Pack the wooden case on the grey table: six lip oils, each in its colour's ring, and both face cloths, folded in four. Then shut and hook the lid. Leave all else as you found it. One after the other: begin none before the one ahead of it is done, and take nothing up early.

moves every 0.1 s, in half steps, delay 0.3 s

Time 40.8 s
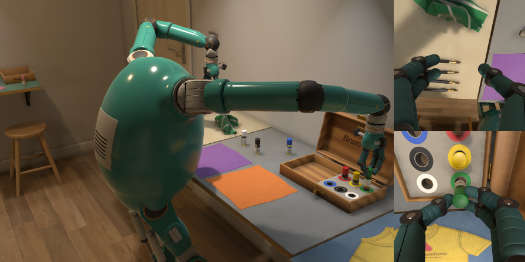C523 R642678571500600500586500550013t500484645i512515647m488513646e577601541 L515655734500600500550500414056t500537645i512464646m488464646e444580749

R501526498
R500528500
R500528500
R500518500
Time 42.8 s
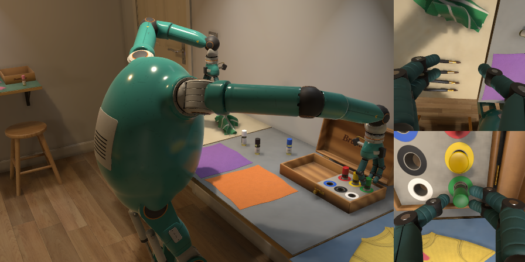C523 R642687571499600500586501550028t500477646i512522647m488521647e578606543 L515655734500600500550500414056t500537645i512464646m488464646e444580749

R456458557m500502500e492460489
R438476581e494470495
R427492594502500501500e500482504
R423504598e503490512
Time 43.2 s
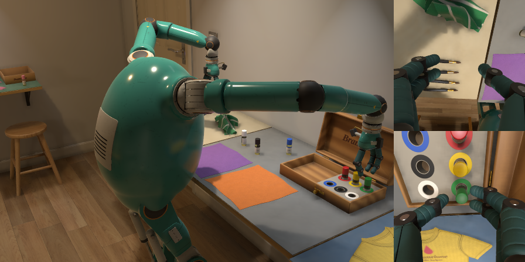C523 R639678576500600500586500550031t500475646i512524647m488523647e577601541 L515655733500600500550500414056t500537645i512464646m488464646e444580749

R422504600e510494527
R424502601e512494536
R422504600e514498544
R422502600e516498552
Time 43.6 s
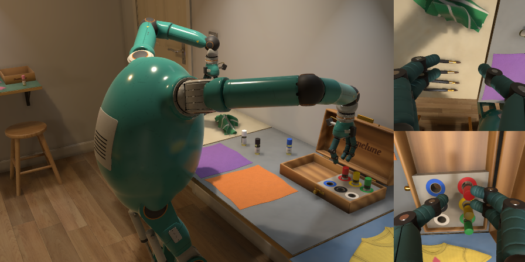C523 R623677596500600500586500550032t500475646i512524647m488524647e576596542 L515655733500600500550500414056t500537645i512464646m488464646e444580749

R423504598e515502558
R425502599e513502566
R422502600e511502576
R423504598e508504581
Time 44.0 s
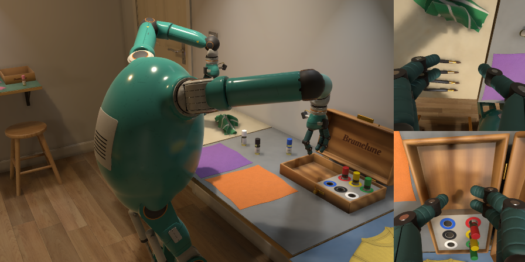C523 R606678618500600500586500551032t500475646i512524647m488524647e579596551 L515655734500600500550500414056t500537645i512464646m488464646e444581749

R425502599e504506586
R422504600e499508592
R423504598e492508596
R424502597e485508597
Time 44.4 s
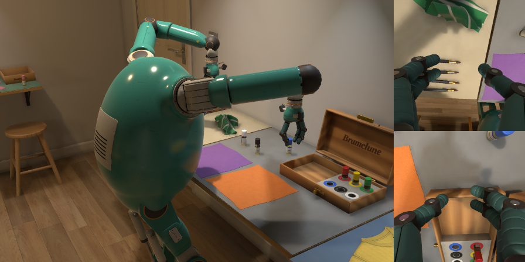C523 R589678640500600500586500550032t500475646i512524647m488524647e582596568 L515655734500600500550500414056t500537645i512464646m488464646e444580749

R423502598e477510600
R422502600e468510602
R423504598e461512601
R426504596501500498500e455512596
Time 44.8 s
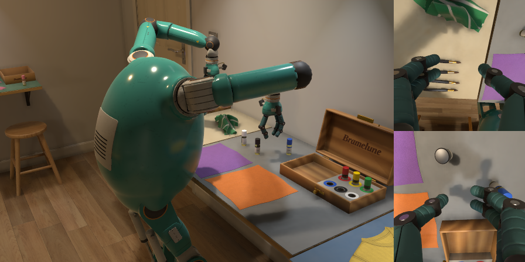C523 R571679662500600500586500550032t500475646i512524647m488524647e580598589 L515655734500600500550500414056t500537645i512464646m488464646e444580749

R432504588e452514588
R447500570e456510565
R463502547e468508545
R480500524
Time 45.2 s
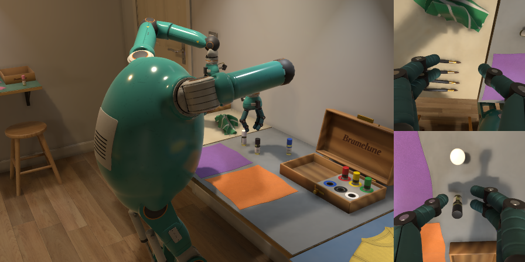C523 R555680683500600499586500550032t500475646i512524647m488524647e571601612 L515655734500600500550500414056t500537645i512464646m488464646e444580749

hold
hold
hold
R506518501
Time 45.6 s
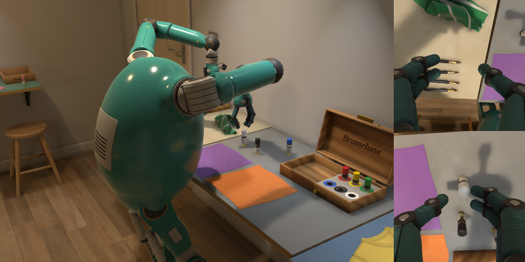C523 R548680692500600499586500550032t500475646i512524647m488524647e563602622 L515655734500600500550500414056t500537645i512464646m488464646e444581749

R513536501t500501500i500499500
R509544500t500504499i500496499m500497499
R503540499t500503500i500497500m500497500
R500524500t500504499i500497499m500497499
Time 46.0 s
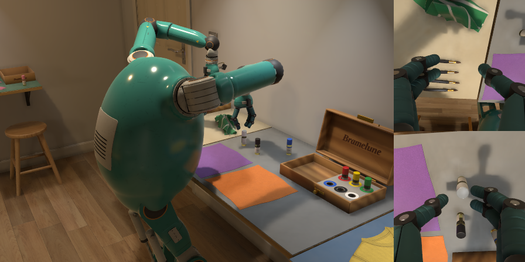C523 R549682692500600500586500550032t500475646i512524647m488524647e564603622 L515655734500600500550500414056t500537645i512464646m488464646e444580749

R500508500t500501500i500499500m500499500
hold
Rt500503500i500496500m500497500
Rt500504500
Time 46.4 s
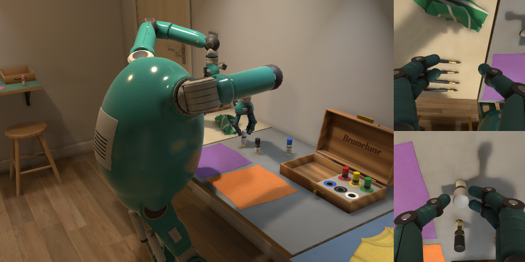C523 R549689692500600500586500550025t500479645i512521646m488521646e563608623 L515655734500600500550500414056t500537645i512464646m488464646e444581749

Rt500504500i500495500m500496500
R500500500t500504500i500496500m500496500
Rt500504500i500495500
Rt500499500i500501500m500496501
Ri500501500m500496501
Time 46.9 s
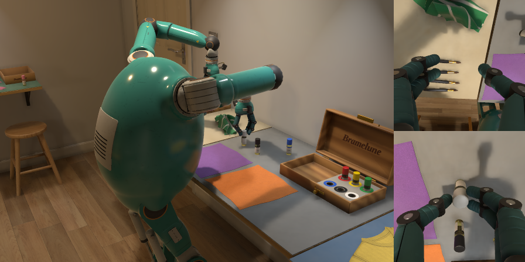C523 R549689692500600500586500550019t500482645i512517646m488518646e563608623 L515655734500600500550500414056t500537645i512464646m488464646e444580749

hold
Rt500502499i500498499m500499499
Rt500506498i500495498m500497498
hold
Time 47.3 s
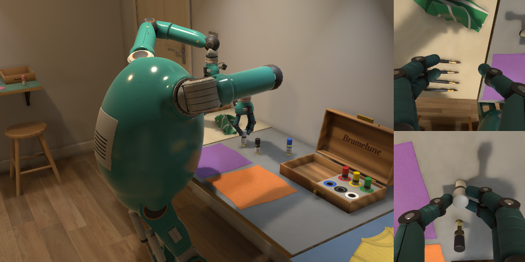C523 R549689692500600500586500550017t500482646i512517647m488515647e563608623 L515655734500600500550500414056t500537645i512464646m488464646e444580749

Ri500496499
Rt500505499i500495499m500496499
Rt500506498
Ri500494498
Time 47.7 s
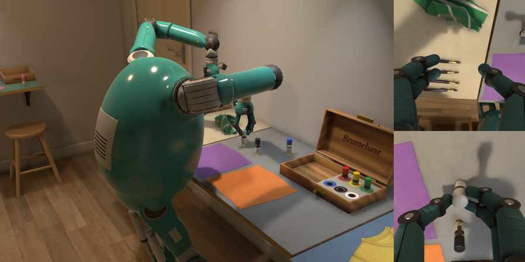C523 R549689692500600500586500550015t500483645i512516646m488513646e563608623 L515655734500600500550500414056t500537645i512464646m488464646e444580749

R500496500t500506498
R500476500
R500448500
R502416496e505446489
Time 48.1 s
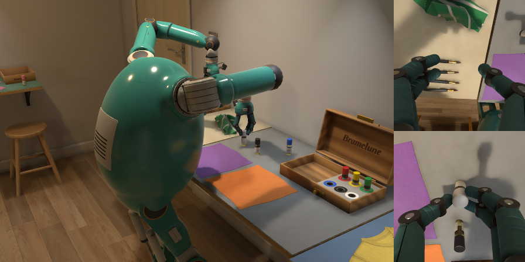C523 R549689692500600500586500550014t500483645i512516646m488513646e563608623 L515655734500600500550500414056t500537645i512464646m488464646e444580749

R508398488e510436478
R528418454e529446447
R548456417e548464417
R562482397t500508498i500493498m500495498e552478399
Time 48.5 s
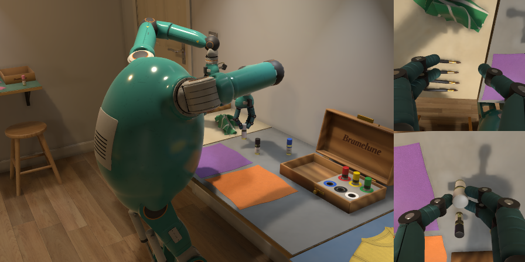C523 R549678692500600500586500550014t500483645i512516646m488513646e564602621 L515655734500600500550500414056t500537645i512464646m488464646e444580749

R565498389t500509497m500494498e548490392
R564502388i500492498e539492388
R563504390i500492497e530494388
R564502391t500507497i500493497m500495498e519494390
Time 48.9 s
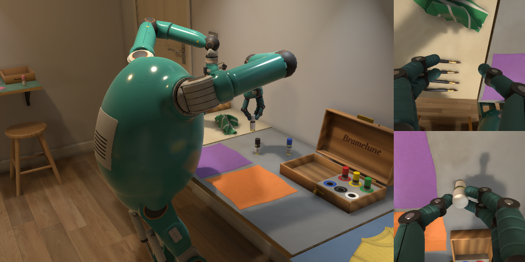C523 R559666676501600501586499550014t500484645i512516646m488513646e573593605 L515655733500600500550500414056t500537645i512464646m488464646e444580749

R565504389e510496390
R565502389t500506498i500494498m500496499e501496390
R565504389e494500395
R565504389e486498398
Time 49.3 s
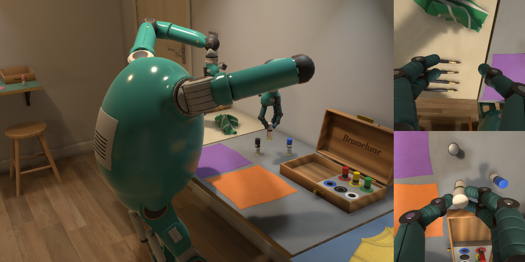C523 R573667652500600501586499550013t500484645i512516646m488513646e580591580 L515655734500600500550500414056t500537645i512464646m488464646e444581749

R564502391e480498402
R565504389e475498411
R565504389
R565502389
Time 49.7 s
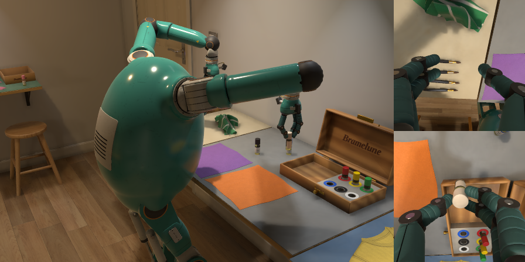C523 R588667627500600501586499550014t500484645i512516646m488513647e579590556 L515655734500600500550500414056t500537645i512464646m488464646e444580749

R565504389
R565504389
R565502389
R564502391e477498465
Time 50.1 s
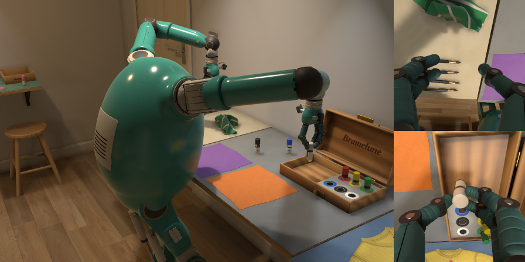C523 R602668603500600501586500551014t500484645i512516646m488513647e573591537 L515655734500600500550500414056t500537645i512464646m488464646e444580749

R562506392e481498474
R552516407e490504484
R542530429
R526540459
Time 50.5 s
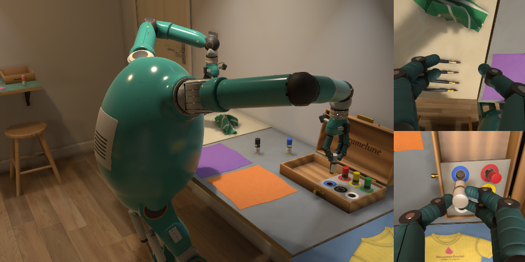C523 R616669578500600501586500550014t500484645i512516646m488513647e567591526 L515655733500600500550500414056t500537645i512464646m488464646e444580749

R510544483
R502524496
R501506498
hold
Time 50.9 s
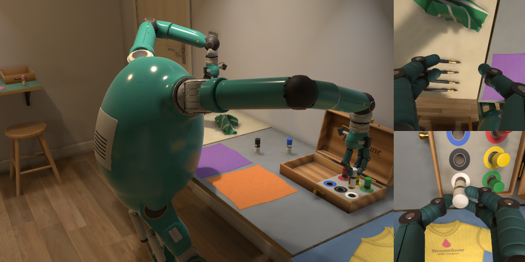C523 R626675562500600501586500550014t500484645i512516646m488513647e566593524 L515655733500600500550500414056t500537645i512464646m488464646e444580749

hold
R502512501
R502522501
R500526500
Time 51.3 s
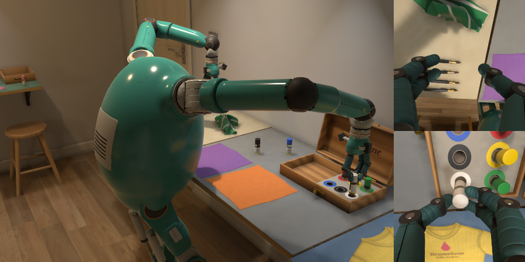C523 R626678562500600500586500550014t500484645i512516646m488513647e567594524 L515655734500600500550500414056t500537645i512464646m488464646e444580749

R502524501
R500528500
R500530500
R500520500
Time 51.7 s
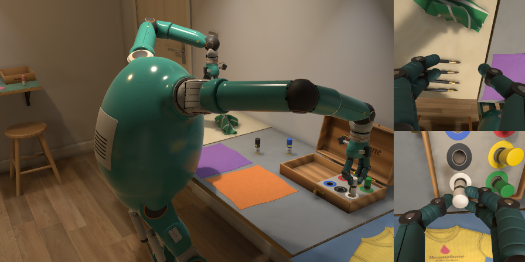C523 R626682562500600500586500550014t500484645i512516646m488513647e568596525 L515655734500600500550500414056t500537645i512464646m488464646e444580749

R500506500
hold
hold
hold
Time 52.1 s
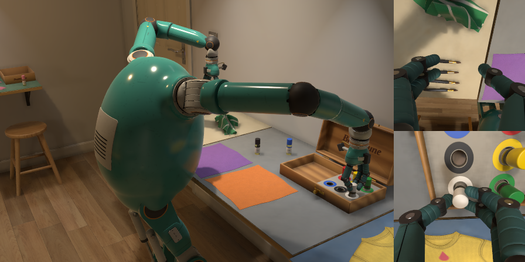C523 R626687562500600500586500550013t500484645i512516646m488513647e569598526 L515655734500600500550500414056t500537645i512464646m488464646e444580749

Rt500505498i500495498m500498499
Rt500502500i500498500m500499500
Rt500499500i500501500m500501500
Rt500498500i500502500m500502500
Rt500496500i500503500m500504500
Rt500495500i500504500m500505500
Ri500505500m500507500
Ri500503500
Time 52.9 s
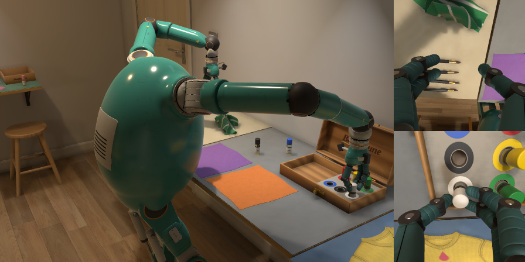C523 R626687562500600500586500550017t500482645i512517647m488515647e569598526 L515655734500600500550500414056t500537645i512464646m488464646e444580749

hold
Rt500499500
R500496500
R500476500
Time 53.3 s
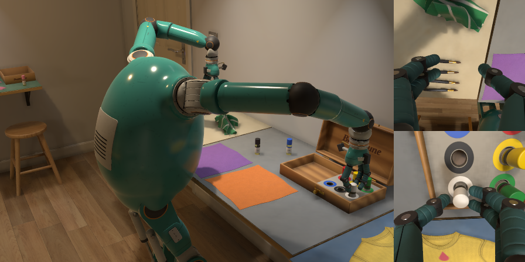C523 R626687562500600500586500550027t500478646i512522647m488521647e569598526 L515655734500600500550500414056t500537645i512464646m488464646e444580749

R497456505t500498500i500502500m500502500
R481450531
R461456564e496474503
R445476589
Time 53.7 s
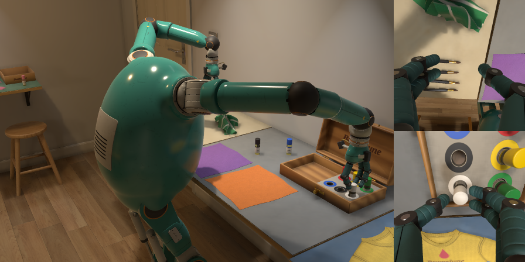C523 R626684562500600500586500550028t500477646i512522647m488522647e568598526 L515655734500600500550500414056t500537645i512464646m488464646e444580749

R437496601
R435504606
R434504608e526500543
R434504608e530502554
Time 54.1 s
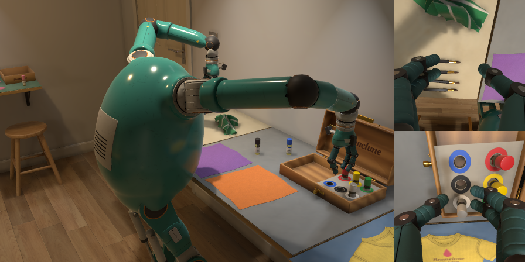C523 R617677577500600500586500550031t500475646i512524647m488524647e568593526 L515655734500600500550500414056t500537645i512464646m488464646e444580749

R432504607e530506558
R432502607e529502569
R435504606
R434504608
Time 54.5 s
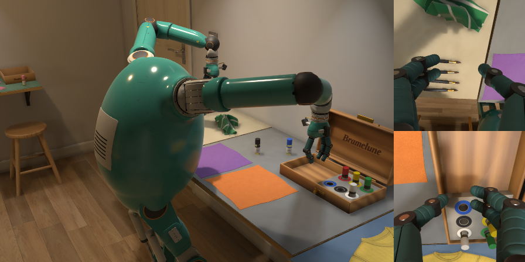C523 R602678601500600500586500550031t500475646i512524647m488524647e573594535 L515655734500600500550500414056t500537645i512464646m488464646e444581749

R434504608
R435504606e517508596
R433504605e509506604
R433504605e503510607
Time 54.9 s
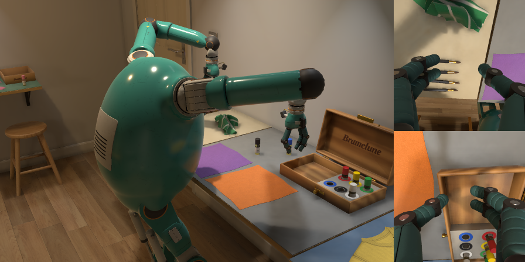C523 R587679624501600500586500550031t500475646i512524647m488524647e579595552 L515655734500600500550500414056t500537645i512464646m488464646e444580749

R435504606e495512608
R436506603e487514607
R439502597e480512599
R452502575e479510577
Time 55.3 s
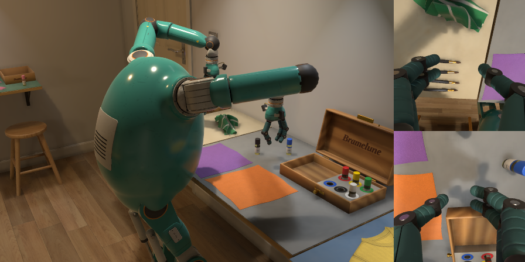C523 R573680648500600499586500550031t500475646i512524647m488524647e582597575 L515655734500600500550500414056t500537645i512464646m488464646e444580749

R468502549e484506552
R486502524
R497502507
hold
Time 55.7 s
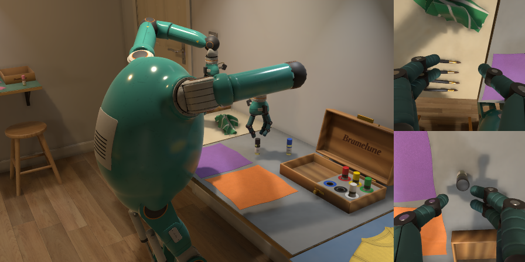C523 R561680667500600499586500550031t500475646i512524647m488524647e578600597 L515655734500600500550500414056t500537645i512464646m488464646e444580749

hold
R505516498
R510534498499500502500t500501500m500499500
R505542498t500504499i500497499m500497499
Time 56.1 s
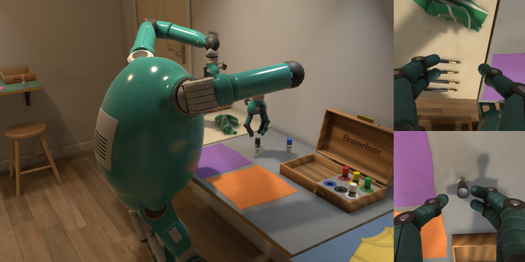C523 R560680669500600500586500550031t500475646i512524647m488524647e577600600 L515655733500600500550500414056t500537645i512464646m488464646e444580749

R503538499t500503500i500497500m500497500
R500522500t500503499i500497499m500497499
R500508500t500500501i500499500m500499500
hold
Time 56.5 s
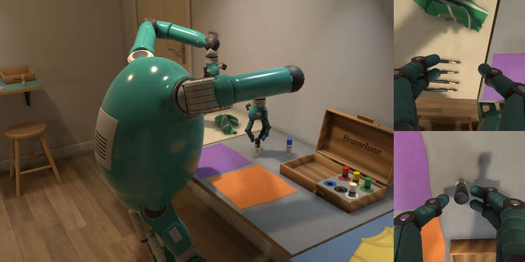C523 R561687668499600499586501550028t500477645i512523646m488522646e577604600 L515655734500600500550500414056t500537645i512464646m488464646e444580749

Rt500503500i500497500m500497500
Rt500506500i500496501m500496501
Rm500496500
Rt500505500i500496500m500495500
Rt500505500i500494500m500494500
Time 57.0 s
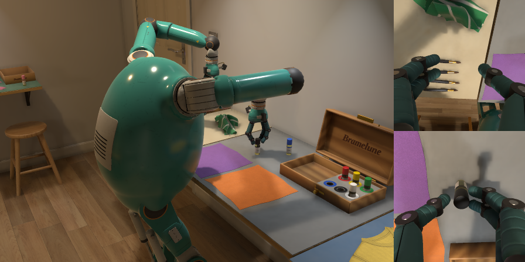C523 R561689668500600500586501550025t500478646i512521646m488521646e577606600 L515655734500600500550500414056t500537645i512464646m488464646e444580749

Rt500501500
Rt500503498i500498499m500498499
Rt500507497i500496498m500496498
Rt500512495i500494497m500494497
